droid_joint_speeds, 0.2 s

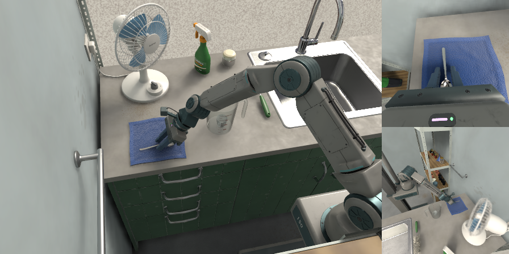R joints 69 55 27 88 36 20 -90, 560 -454 23, 65 0 -76, 0 -100 0, 26. Torso joints 590. Camera 581 238 948, -13 -62 -77, -98 19 0

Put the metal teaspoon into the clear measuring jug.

[0.00, 0.00, 0.00, 0.00, 0.00, 0.00, 0.00, 1.00, 0.000]
